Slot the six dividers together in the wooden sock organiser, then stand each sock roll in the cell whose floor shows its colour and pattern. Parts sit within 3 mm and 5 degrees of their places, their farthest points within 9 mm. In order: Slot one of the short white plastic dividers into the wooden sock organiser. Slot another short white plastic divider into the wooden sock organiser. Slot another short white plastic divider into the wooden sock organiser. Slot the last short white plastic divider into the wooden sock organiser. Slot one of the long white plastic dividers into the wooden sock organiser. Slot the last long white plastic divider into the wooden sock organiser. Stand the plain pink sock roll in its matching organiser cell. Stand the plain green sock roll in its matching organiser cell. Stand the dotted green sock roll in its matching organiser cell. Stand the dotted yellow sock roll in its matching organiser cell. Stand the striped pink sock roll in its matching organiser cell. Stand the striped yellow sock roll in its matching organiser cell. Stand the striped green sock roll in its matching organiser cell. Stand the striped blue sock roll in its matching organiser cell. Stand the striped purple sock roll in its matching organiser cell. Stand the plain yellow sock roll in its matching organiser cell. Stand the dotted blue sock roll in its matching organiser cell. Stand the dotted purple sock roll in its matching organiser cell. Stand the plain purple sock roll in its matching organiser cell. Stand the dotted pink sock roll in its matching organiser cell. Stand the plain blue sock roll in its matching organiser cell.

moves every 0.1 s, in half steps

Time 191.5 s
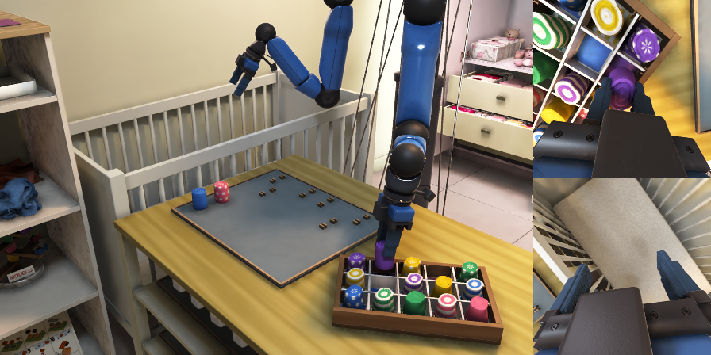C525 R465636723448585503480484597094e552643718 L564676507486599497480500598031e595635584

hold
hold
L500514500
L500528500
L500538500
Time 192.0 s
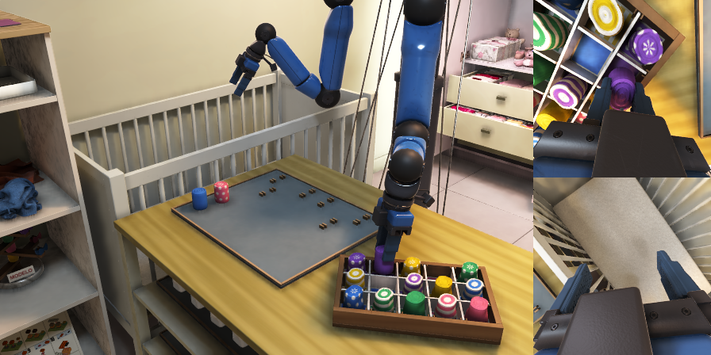C525 R466636723448585503480484597094e552643718 L564680507486599497480500598031e595635584

L500538500
L500530500
L500520500499500501513
L500510500
hold
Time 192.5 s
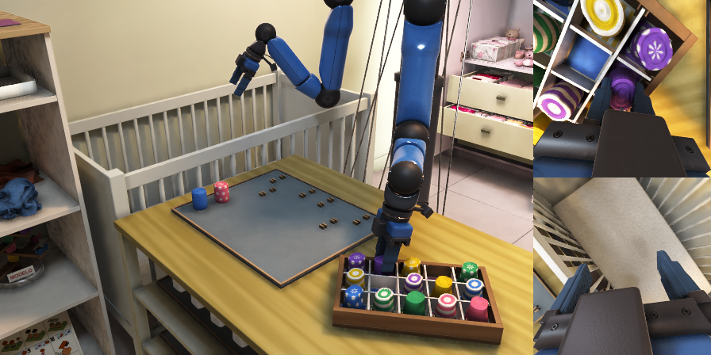C525 R466636723448585503480484597094e552643718 L564687507485599497480500598033e595636585

L500500500
hold
hold
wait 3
L500486500
L499470501
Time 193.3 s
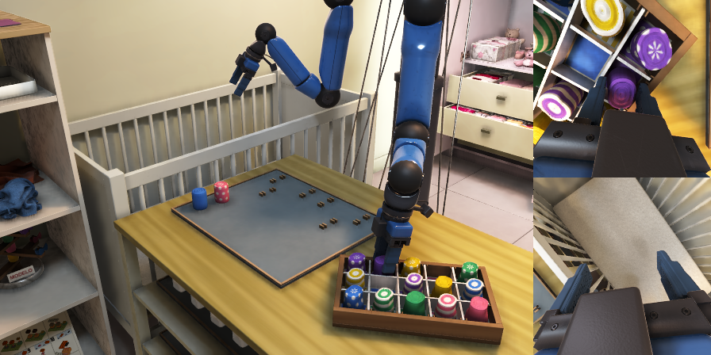C525 R466636723448585503480484597094e552643718 L563686507485599497480500598044e595636585

L496450504
L489440512
L467450537
L444468560501500499518
L432484570
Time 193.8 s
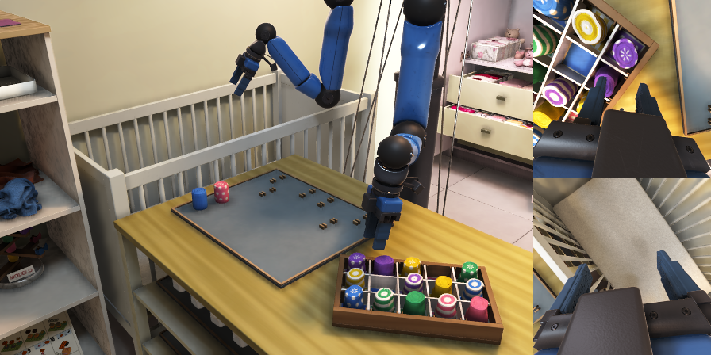C525 R466636723448585503480484597094e552643718 L556673515485599497480500598044e593637588

L426494576
L426500576
L428500575
L428500575
L426502576
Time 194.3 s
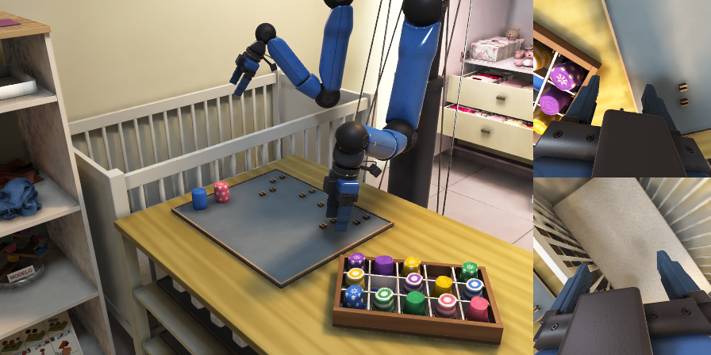C525 R466636723448585503480484597094e552643718 L536672536486599497479500598062e590639599

L425500575
L426500576
L426500576
L426500576
L428498575
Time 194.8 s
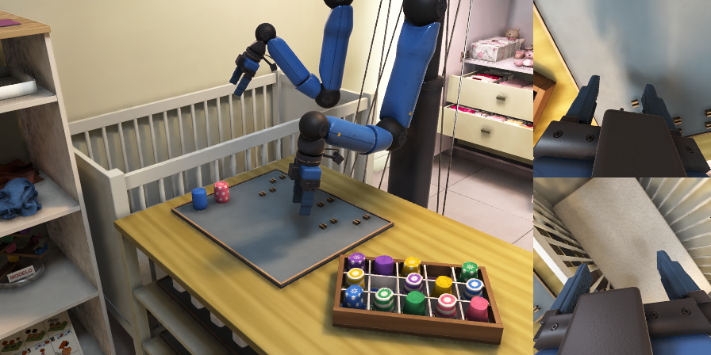C525 R466636723448585503480484597094e552643718 L517672555486599496479501598062e584639605

L428498575
L426500574
L425500575
L426498576
L428498575
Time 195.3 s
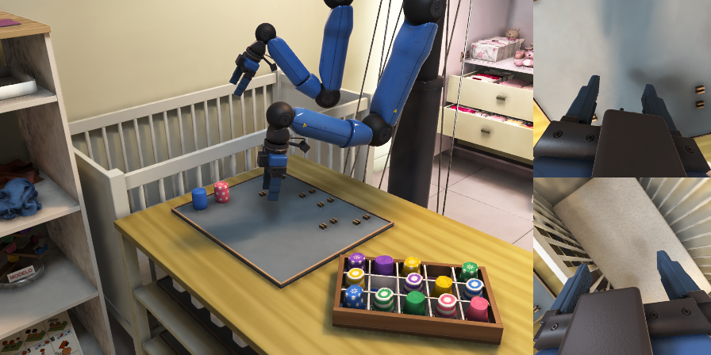C525 R466636723448585503480484597094e552643718 L495672579486599497479500598062e574637608

L428500575
L426500576
L426498576
L428498575
L428502575
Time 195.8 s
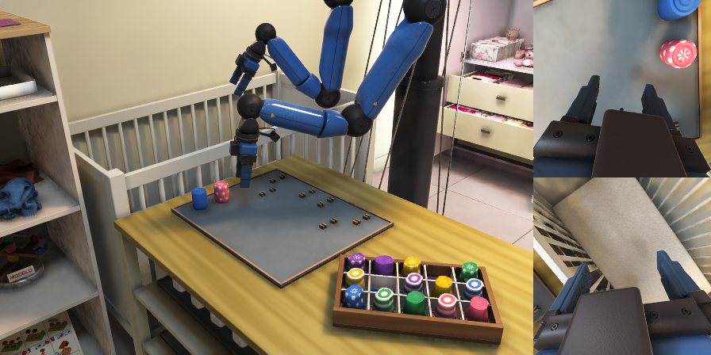C525 R466636723448585503480484597094e552643718 L474673600486599497479500598062e560631614

L428506575
L433514569
L442522559
L464526537
L484524515
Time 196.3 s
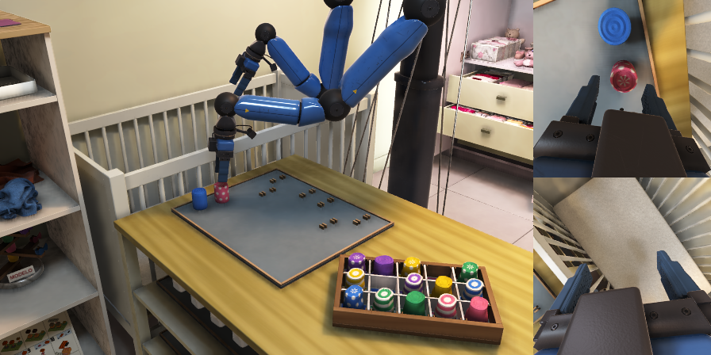C525 R465636723448585503480484597094e552643718 L458677617486599497479501598062e546621620

L496514504
L500504500
hold
L501500499
L501502499
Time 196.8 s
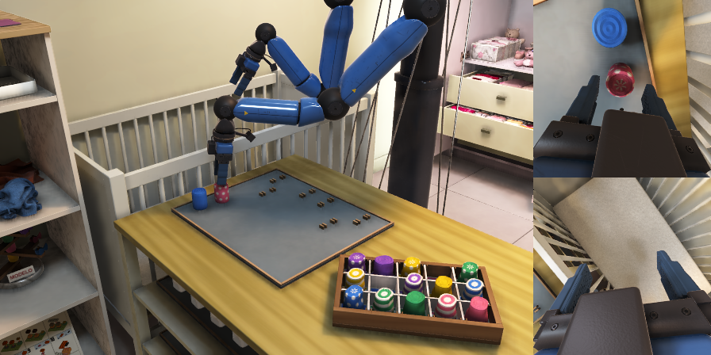C525 R466636723448585503480484597094e552643718 L457679618486599497480500598062e545620620

L501518499
L503536497
L503538497
L500532500500500500469
L500518500
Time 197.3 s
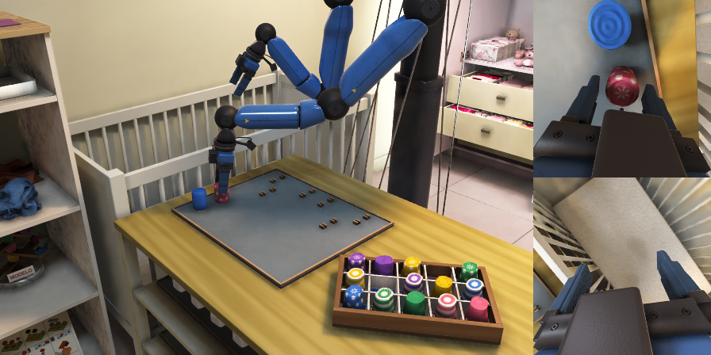C525 R466636723448585503480484597094e552643718 L457687617486599497479500598062e545620620

L500506500
L500502500
hold
hold
hold
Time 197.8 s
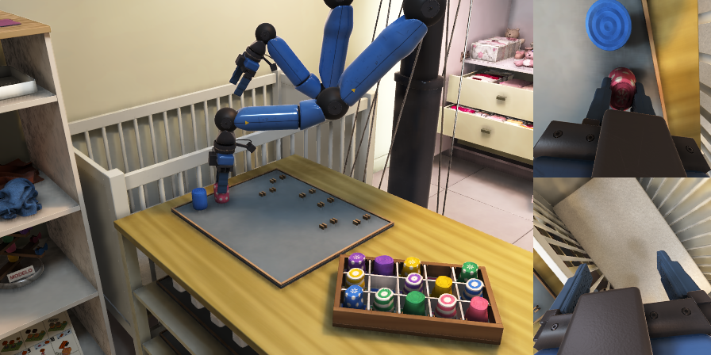C525 R466636723448585503480484597094e552643718 L457688617486599497480500598031e545620620

hold
hold
L500486500
L501468499
L508444494
L519426485
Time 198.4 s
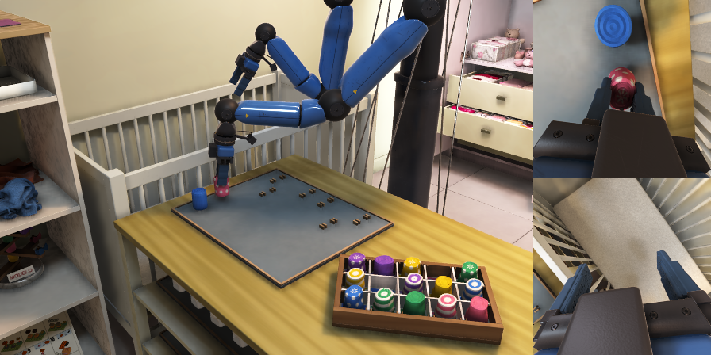C525 R465636723448585503480484597094e552643718 L458679616486599497480500598031e546621620

L539428468
L561442450500500500500
L574460438
L580478435500498500500
L581492433
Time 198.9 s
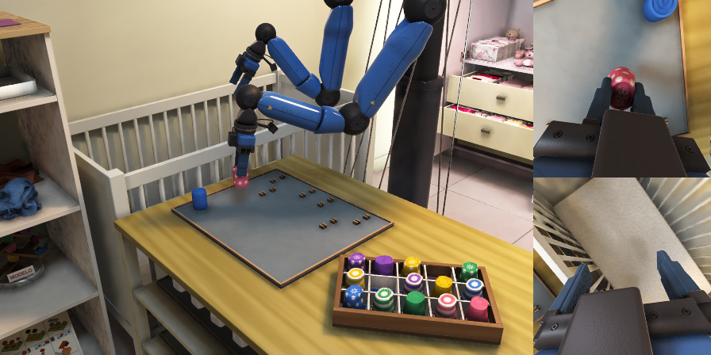C525 R466636723448585503480484597094e552643718 L476667601485599497479500598031e560631615

L581498430
L582500429500498497500
L582500432500496497500
L582500432
L581502430500498500500
